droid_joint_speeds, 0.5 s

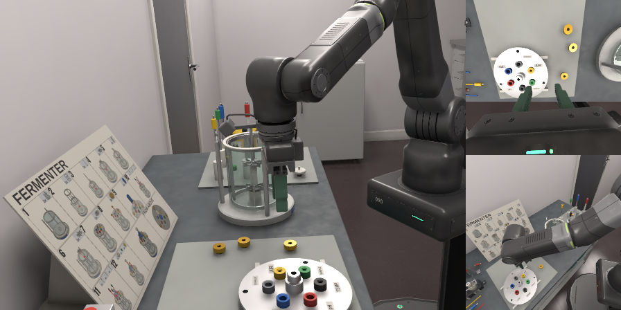R joints -17 38 75 0 68 43, 594 94 167, -1 0 -100, -44 -90 0, 46. Torso joints 447. Base. Camera 985 719 512, -41 -85 -32, -89 46 -8

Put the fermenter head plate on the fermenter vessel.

[-0.20, 0.24, -0.19, -0.01, -0.05, 0.28, 0.58, 0.000, 0.000, 0.000, 0.000]
